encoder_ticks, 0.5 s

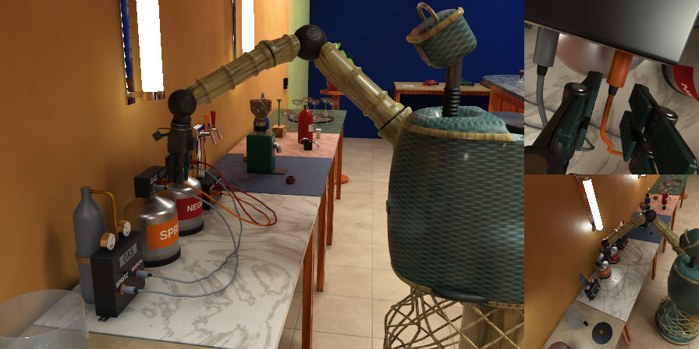R joints 136 13 35 85 -40 -61 44, 848 -67 267, 11 -1 -99, -9 -100 0, 30. Torso joints 595. Base. Camera 400 1463 722, 11 -95 -28, -99 -12 0
3593,2192,2449,3014,1590,1356,2545,30,595,0,0,2048

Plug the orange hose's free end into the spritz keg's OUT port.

3682,2215,2464,3119,1597,1346,2593,70,596,0,0,2048
